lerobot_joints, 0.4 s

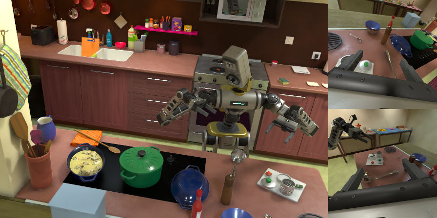R joints 12 57 37 137 -72 72 -17, 344 -225 315, 61 75 -25, 79 -56 24, 103. L joints 57 49 -29 122 -106 68 18, 483 126 264, 62 -64 -45, -68 -73 8, 100. Torso joints 430. Base. Camera 1884 -538 1131, -89 3 -46, 0 100 6
{"right_j1.pos": 12.2, "right_j2.pos": 56.8, "right_j3.pos": 36.8, "right_j4.pos": 137.2, "right_j5.pos": -72.2, "right_j6.pos": 72.1, "right_j7.pos": -17.1, "right_grip.pos": 94, "left_j1.pos": 56.9, "left_j2.pos": 49.4, "left_j3.pos": -29.0, "left_j4.pos": 122.1, "left_j5.pos": -105.8, "left_j6.pos": 68.3, "left_j7.pos": 17.9, "left_grip.pos": 91, "t1.pos": 430.0, "forward.pos": 0.0, "left.pos": 0.0, "turn_left.pos": 0.0}

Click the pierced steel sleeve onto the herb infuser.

{"right_j1.pos": 20.8, "right_j2.pos": 62.9, "right_j3.pos": 5.4, "right_j4.pos": 140.2, "right_j5.pos": -85.7, "right_j6.pos": 57.1, "right_j7.pos": -9.6, "right_grip.pos": 88, "left_j1.pos": 58.1, "left_j2.pos": 45.9, "left_j3.pos": -39.2, "left_j4.pos": 112.5, "left_j5.pos": -120.8, "left_j6.pos": 75.6, "left_j7.pos": 25.6, "left_grip.pos": 91, "t1.pos": 429.9, "forward.pos": -0.3, "left.pos": 0.0, "turn_left.pos": 0.0}
